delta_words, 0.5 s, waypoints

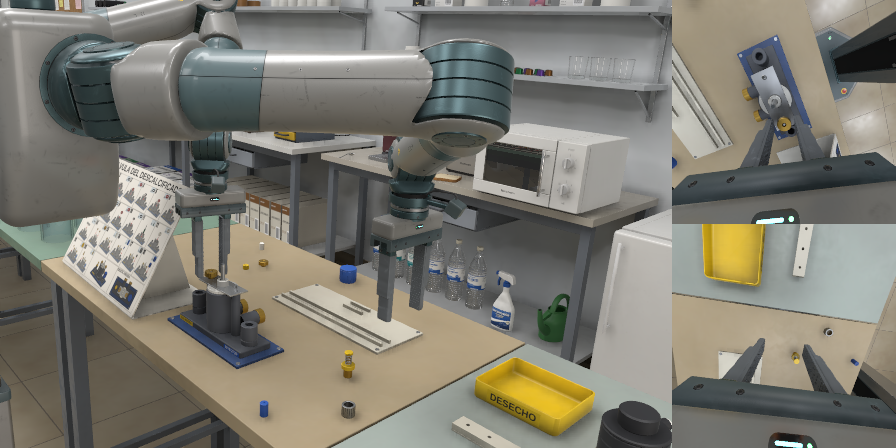R 132 439 1001, 0 100 0, -74 0 -68, 70. L -230 459 1196, 0 100 0, -88 0 -48, 38. Base. Camera 590, 1 28 96, 100 -5 0

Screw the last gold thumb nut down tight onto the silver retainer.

R left 1 tipaway 0 L right 8 up 35 away 48 ccw 30 B500500500
